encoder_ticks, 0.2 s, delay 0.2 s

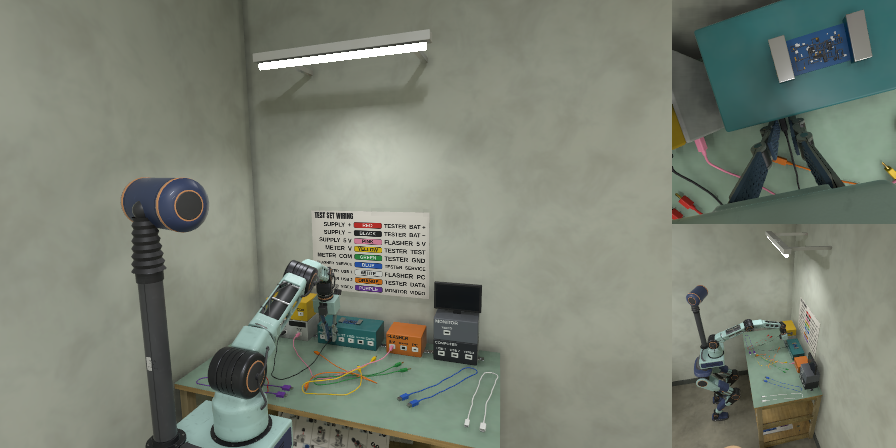R joints 4 61 21 51 -23 59 15, 752 60 790, 21 0 -98, 0 -100 0, 18. Torso joints 234. Base. Camera -755 -580 1510, 92 37 -15, 37 -93 -3
2091,2747,2289,2631,1787,2715,2219,18,234,0,0,2048

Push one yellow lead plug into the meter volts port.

2097,2709,2290,2679,1791,2707,2227,20,234,0,0,2048
